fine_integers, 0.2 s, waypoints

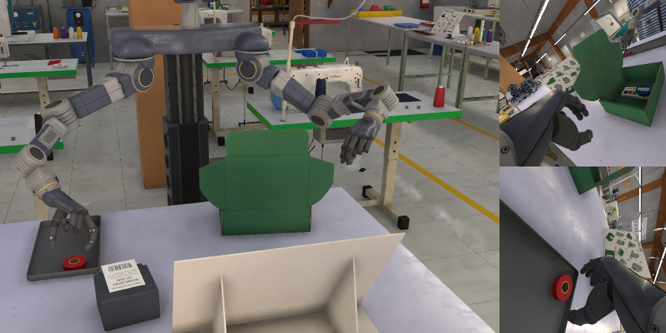R 629 -483 65, 47 -18 -86, 36 93 0, 75, tips 14 2 124, 24 92 126, 7 92 126, -10 40 66, -21 39 60. L 600 314 175, 11 -35 -93, -61 72 -34, 25, tips 15 -26 125, 24 -67 125, 7 -67 125, -10 -40 66, -22 -39 60. Base. Camera 1885 -482 732, -87 33 -36, 35 94 0
62925,-48336,6497,4815,25757,-1280,7507,1450,175,12439,2363,9159,12564,683,9204,12558,-970,4026,6569,-2148,3928,5954,60049,31373,17533,10203,-29034,5785,2531,1473,-2640,12453,2362,-6668,12531,668,-6673,12490,-998,-4004,6593,-2152,-3909,5950,0,0,0

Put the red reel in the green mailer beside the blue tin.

62925,-48291,3450,4984,26617,-1079,7404,1501,412,12438,2365,9177,12562,632,9113,12509,-973,4040,6531,-2075,3879,5959,60071,31380,17517,10201,-29019,5791,2521,1474,-2642,12454,2294,-6596,12535,670,-6677,12491,-973,-3958,6529,-2115,-3838,5887,-2,9,-3
